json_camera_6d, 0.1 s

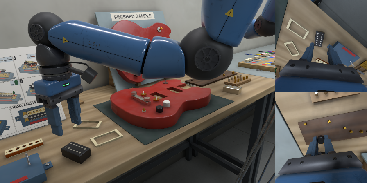R 497 -164 1155, 4 94 35, -81 24 -54, 24. L -176 82 486, 5 94 35, -50 32 -80, 48. Base. Camera 340, -5 -94 -35
{"right": {"position": [0.497, -0.164, 1.155], "rotation": [0.586, 0.260, -0.767, -0.809, 0.239, -0.537], "gripper": 0.024}, "left": {"position": [-0.176, 0.082, 0.486], "rotation": [0.862, 0.135, -0.488, -0.504, 0.323, -0.801], "gripper": 0.048}, "base": [0.000, 0.000, 0.000]}

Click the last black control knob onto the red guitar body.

{"right": {"position": [0.471, -0.179, 1.118], "rotation": [0.586, 0.256, -0.769, -0.809, 0.237, -0.538], "gripper": 0.015}, "left": {"position": [-0.176, 0.082, 0.486], "rotation": [0.862, 0.135, -0.488, -0.504, 0.324, -0.801], "gripper": 0.048}, "base": [0.000, 0.000, 0.000]}
